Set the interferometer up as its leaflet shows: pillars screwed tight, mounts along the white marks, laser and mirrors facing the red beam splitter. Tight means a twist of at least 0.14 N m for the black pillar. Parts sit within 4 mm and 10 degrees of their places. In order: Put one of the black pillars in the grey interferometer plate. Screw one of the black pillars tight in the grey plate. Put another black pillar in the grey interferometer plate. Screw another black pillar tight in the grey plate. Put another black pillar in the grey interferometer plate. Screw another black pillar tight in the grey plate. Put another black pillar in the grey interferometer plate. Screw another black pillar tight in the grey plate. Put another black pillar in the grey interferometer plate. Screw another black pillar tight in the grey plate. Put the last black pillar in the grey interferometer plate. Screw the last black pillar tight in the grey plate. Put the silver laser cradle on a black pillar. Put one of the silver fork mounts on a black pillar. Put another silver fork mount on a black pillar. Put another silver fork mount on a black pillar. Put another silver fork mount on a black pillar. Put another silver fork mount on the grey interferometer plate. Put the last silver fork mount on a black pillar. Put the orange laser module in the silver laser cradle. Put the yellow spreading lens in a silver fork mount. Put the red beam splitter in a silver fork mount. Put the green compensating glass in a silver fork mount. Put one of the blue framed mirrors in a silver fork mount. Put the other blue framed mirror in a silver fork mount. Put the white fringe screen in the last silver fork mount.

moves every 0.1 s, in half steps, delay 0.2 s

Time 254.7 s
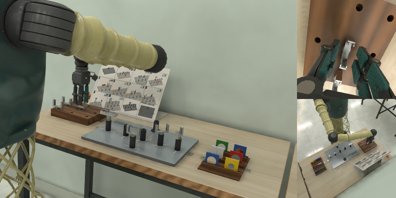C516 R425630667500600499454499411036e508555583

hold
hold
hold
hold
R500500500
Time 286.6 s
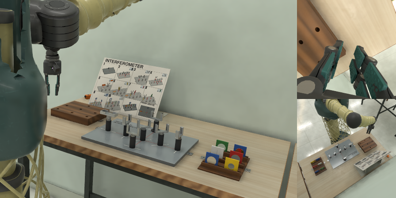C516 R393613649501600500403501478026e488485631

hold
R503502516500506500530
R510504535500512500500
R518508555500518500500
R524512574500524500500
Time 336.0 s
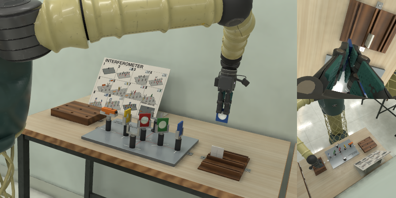C516 R581599587501600500455500411005e550494482

R392500566
R392500566
R396500565
R397500564
R399500563
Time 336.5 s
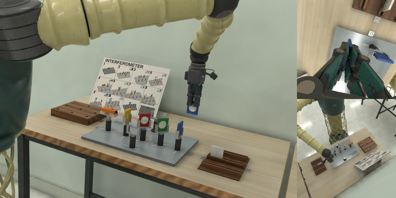C516 R555599604500600500455500411005e546491495

R402502560
R413506554
R429508544
R451512530
R472516516
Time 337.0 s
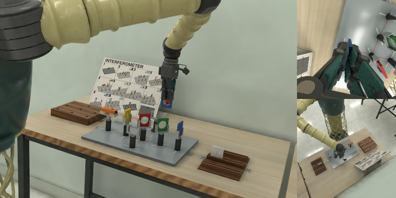C516 R526600622500600500455500411005e536490516

R487512507
hold
hold
hold
R500510500
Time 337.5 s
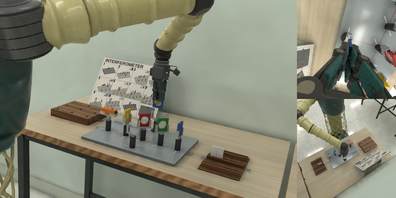C516 R521603626500600500455500411005e535492519

R500522500502500499500
R499526498
R499520498
R500516500
R502516499
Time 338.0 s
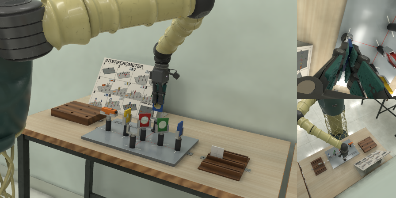C516 R521608626500600501455501411005e535494520

R500522500e496506508
R498526501
R498528501
R497524499
R499514498
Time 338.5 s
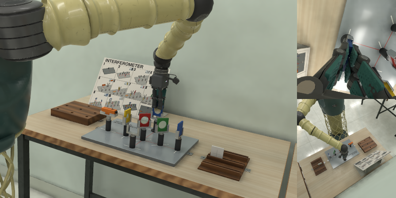C516 R521615626500600501455501411005e534497522

hold
hold
R498504501500498500514
R498504501500498500512
hold
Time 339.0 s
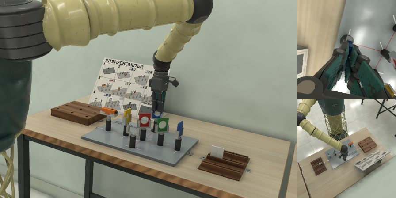C516 R521616625500600501455501411006e535498522

hold
R500488500
R500472500
R503460497
R511452488
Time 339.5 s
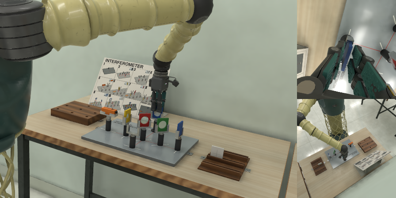C516 R521615625500600501455501410018e535498522

R528460471500502500512
R548478449
R565500432498500501500
R575514425
R578520421
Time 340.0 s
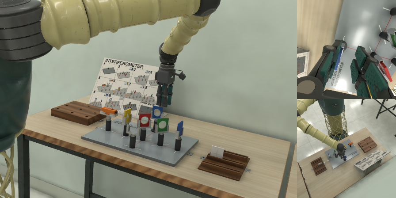C516 R531606615500600501455501411030e540492509

R579522419
R579522417
R579522419
R581522418
R581522418
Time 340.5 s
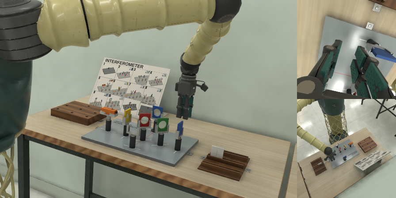C516 R553613592500600501455501411030e549495487

R578522419
R574524423
R568528429
R561534438
R547544452
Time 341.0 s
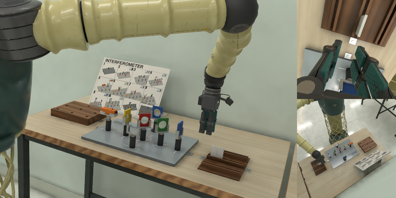C516 R574619570500600501455501411030e554500468

R528552471
R511550488
R503542497
R500526500
R496510501
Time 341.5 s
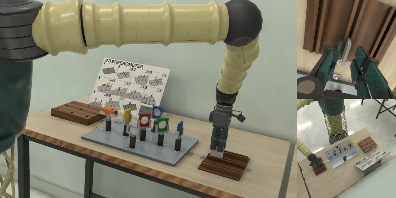C516 R582632563500600500455500411030e555508466

R498500501500500500500
hold
hold
R499498503500500500485
R499498503500502500470
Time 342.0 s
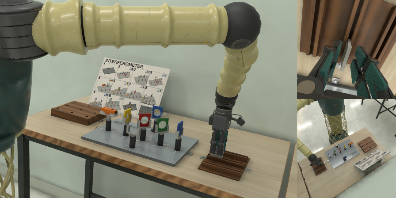C516 R582634562500600500455500411030e555508467

hold
R498498501
hold
R498496501
R498482501
R498462501
R498440501
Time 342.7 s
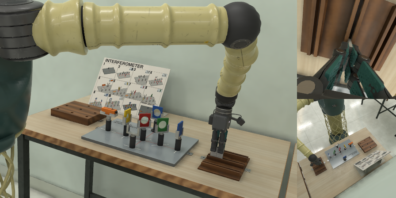C516 R582634563500600500454500411005e555508467

R496424499
R492414501
R485412501e493450479
R478410504
R466410506
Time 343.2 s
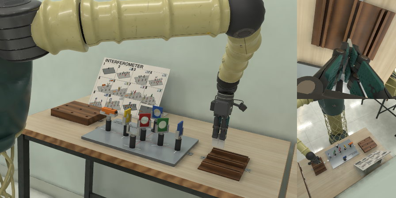C516 R581614563500600501454501411005e554497460

R445416507
R423430510
R403456513
R386482515
R378496516
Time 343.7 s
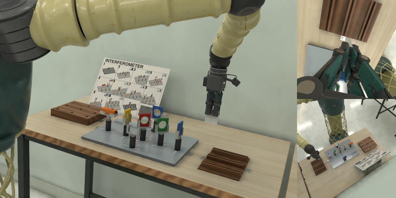C516 R566593565501600501454501411005e551485456

R378498516
R378500514
R378500514
R378500516
R378502516
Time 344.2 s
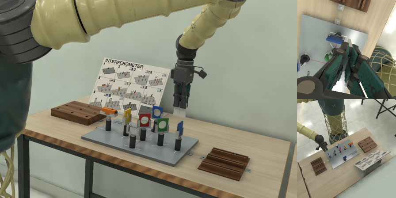C516 R536592569501600500454501411005e549479462

R385508516
R397516513
R415530511
R435542508
R463544505
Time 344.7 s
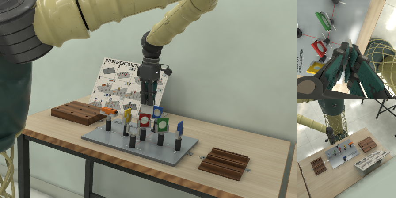C516 R502594573501600500454500411005e544474482

R485536501500500500500
R497518499
R500504500
hold
hold
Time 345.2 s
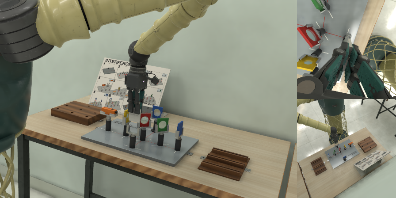C516 R496603574500600500454500411005e544477488

R498512501
R498522501498498501500
R499524503
R501520502e506518504
R499518498
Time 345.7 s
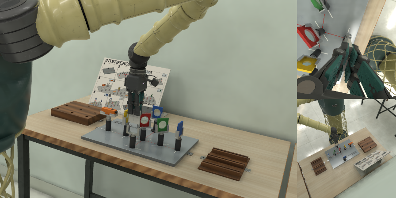C516 R495606575500600499455499411005e544479490

R499516498
R498520501
R498526501
R500528500
R500524500
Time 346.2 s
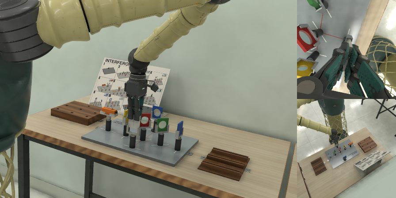C516 R495612575500600499455499411005e545483492

R500514500
hold
hold
R498504501500500500514
R498504501500500500512
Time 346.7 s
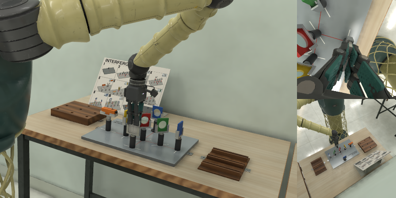C516 R496616574500600499455499411005e545485493

hold
hold
R500490500
R500474500
R500458500
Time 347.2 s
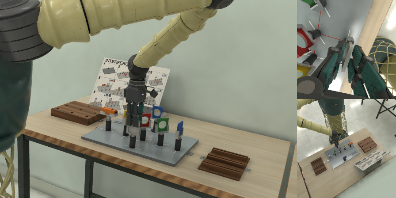C516 R495616575500600499455499411018e545485493

R497444499
R495436493
R491430486
R486432471500500500540
R476436451500500500540
